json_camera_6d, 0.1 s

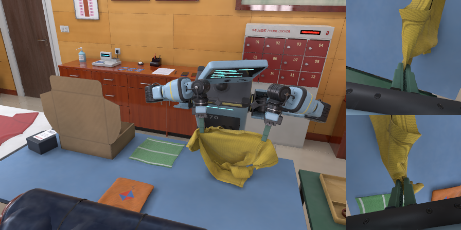R 140 72 1179, 4 98 18, -15 19 -97, 5. L 403 103 1080, -22 95 21, 33 -13 93, 3. Base. Camera 1536, 1 -91 -41
{"right": {"position": [0.140, 0.072, 1.179], "rotation": [0.988, -0.014, -0.154, -0.149, 0.187, -0.971], "gripper": 0.005}, "left": {"position": [0.403, 0.103, 1.080], "rotation": [-0.919, -0.271, 0.286, 0.330, -0.132, 0.935], "gripper": 0.003}, "base": [0.000, 0.000, 0.000]}

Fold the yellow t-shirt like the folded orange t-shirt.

{"right": {"position": [0.128, 0.059, 1.154], "rotation": [0.982, -0.015, -0.186, -0.183, 0.131, -0.974], "gripper": 0.007}, "left": {"position": [0.395, 0.090, 1.057], "rotation": [-0.915, -0.285, 0.285, 0.320, -0.083, 0.944], "gripper": 0.000}, "base": [0.000, 0.000, 0.000]}
